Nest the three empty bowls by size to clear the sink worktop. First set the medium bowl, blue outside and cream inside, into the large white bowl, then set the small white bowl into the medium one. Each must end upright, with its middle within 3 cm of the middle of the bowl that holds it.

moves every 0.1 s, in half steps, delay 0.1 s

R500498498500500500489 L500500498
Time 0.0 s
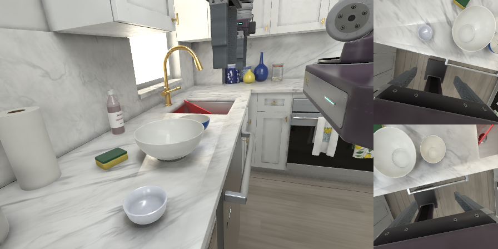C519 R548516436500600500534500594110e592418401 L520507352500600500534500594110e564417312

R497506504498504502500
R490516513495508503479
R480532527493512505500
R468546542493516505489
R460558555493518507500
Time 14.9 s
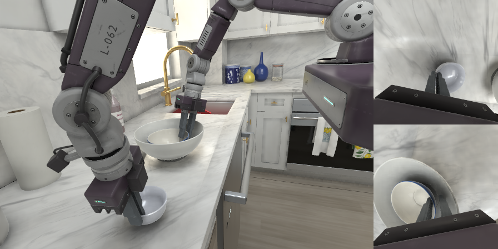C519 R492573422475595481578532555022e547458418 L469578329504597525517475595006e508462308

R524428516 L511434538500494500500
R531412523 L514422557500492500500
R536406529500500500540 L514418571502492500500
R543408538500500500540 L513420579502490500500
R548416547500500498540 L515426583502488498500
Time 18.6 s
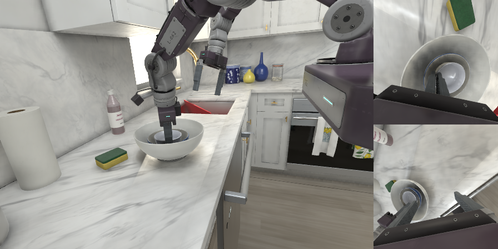C519 R517539451474595481577532554110e571437426 L480573402496597525483475595006e523472349

L502514498
L500506498
hold
hold
hold
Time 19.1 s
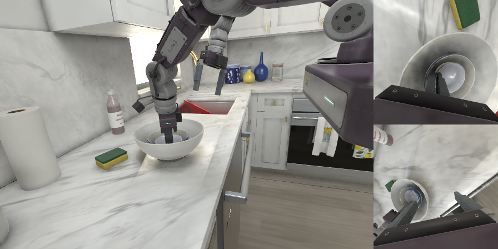C519 R518539450474595481577532554110e571437426 L480575402495596526483474595006e522474349

L503504496498500500510
L503504496498500500507
hold
hold
L501496496
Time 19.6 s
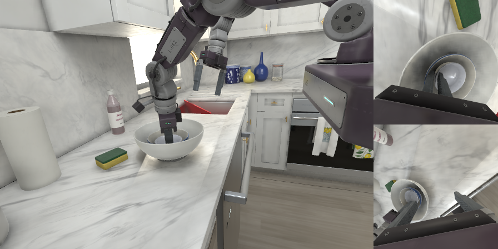C519 R517539450474595481577532554110e571437426 L480575402496597525483475595013e522474349

L501486494
L502466486
L505444478
L509428467
R503496496 L510418457
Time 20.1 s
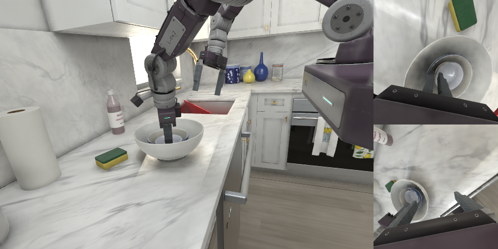C519 R517539451474595481577532554110e571437426 L480567399495597525483474595013e524463346

L512416445500500498540
L513420435500500498540
L514424429498500498540
L515428425498500500540
L514434427498500500540
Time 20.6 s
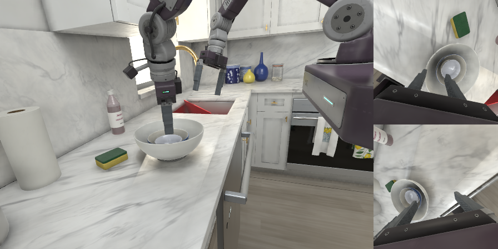C519 R517539450474595481577532554110e571437426 L483547384495597526483474595068e529442334

L513444435498500498527
L510456447
L508470461
L505482477
hold
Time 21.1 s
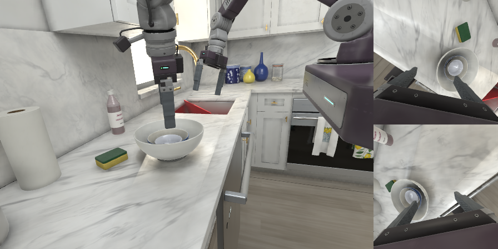C519 R517539450474595481577532554110e571437426 L485535371496597526482474595110e534433326

hold
L502498498
hold
hold
hold
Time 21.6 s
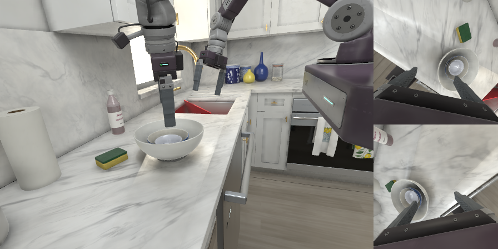C519 R517539451474595481577532554110e571437426 L485534370496597525482475595110e534433326

hold
hold
hold
hold
hold
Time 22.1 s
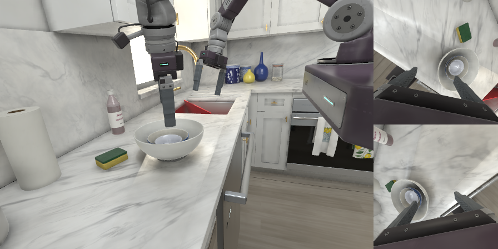C519 R517539450474595481577532554110e571437426 L485534370496597525482475595110e534433326

done
